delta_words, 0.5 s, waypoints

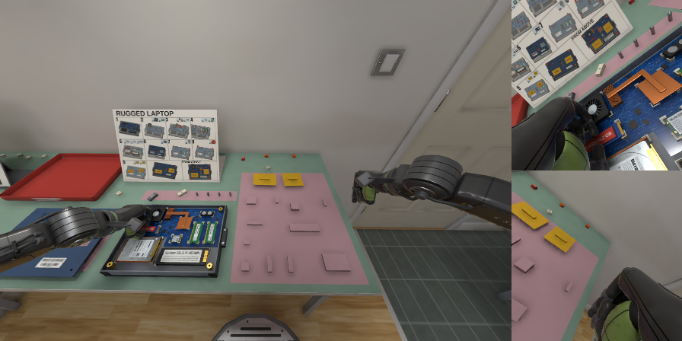R 303 412 326, 0 100 -1, 1 1 100, 0, tips 21 44 80, 17 46 124, 6 43 75, -10 41 66, -23 39 59. L -359 517 285, 0 100 -1, 2 -1 -100, 6, tips 18 -32 106, 19 -61 108, 6 -45 65, -10 -43 57, -22 -42 52. Base. Head 0 42. Camera 1321, 0 67 74, 100 0 0

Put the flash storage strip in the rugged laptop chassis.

R right 0 tipaway 0t500500501i500502501m500500500r500499501l500500501 L down 5 near 1 tipaway 0 close 6t500498498i501504498m500500500r500500500l500500500 B500500500
